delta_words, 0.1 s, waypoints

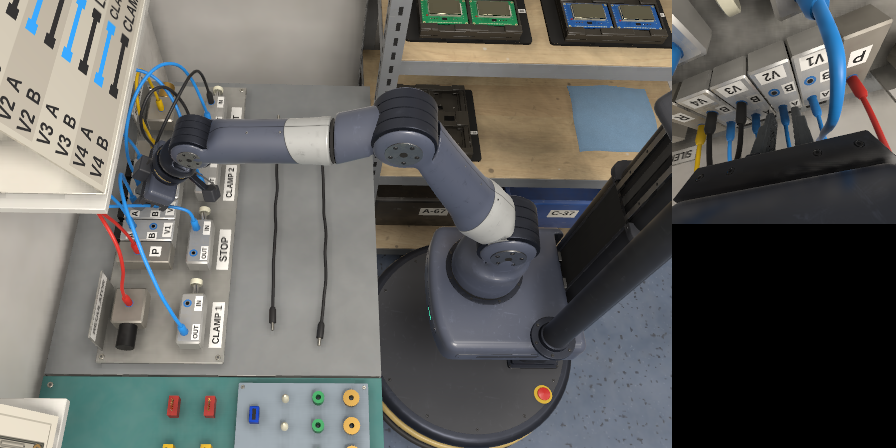R -323 999 594, -57 82 2, -4 -1 -100, 23. Base. Camera 1073, 3 88 48, 100 -4 0

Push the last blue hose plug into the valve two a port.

R right 32 up 21 away 2 cw 2 tipright 6 B500500500
